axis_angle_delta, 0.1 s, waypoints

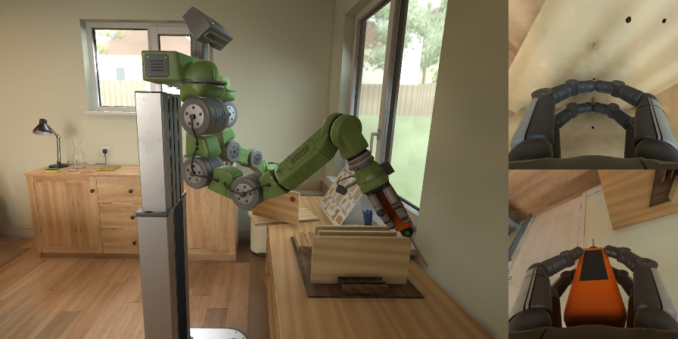R 582 -419 1106, 54 -20 -82, 34 94 0, 28, tips 18 -21 144, 18 23 145, -18 27 146, -18 -24 145. L 384 541 764, -7 -11 -99, 85 -52 0, 0, tips 19 8 130, 18 -5 130, -18 -8 131, -18 8 131. Base. Camera 235 -1094 1362, 0 98 -20, 100 0 1

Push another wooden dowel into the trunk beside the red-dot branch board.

right position: -0.1 0.0 0.1; rotation: 0.87 -0.48 -0.07 0.1; gripper: 1.4; thumb: -0.2 3.5 -2.0; index: 0.5 -4.9 -3.3; middle: 0.5 -5.2 -3.1; ring: 0.5 4.9 -2.9
left position: 0.0 0.0 -0.2; rotation: 0.66 -0.71 -0.23 0.1; thumb: 0.0 -0.2 -0.1; index: 0.0 0.3 -0.1; middle: 0.0 0.5 -0.3; ring: 0.0 -0.5 -0.2
base: 0.0 -0.1 0.0
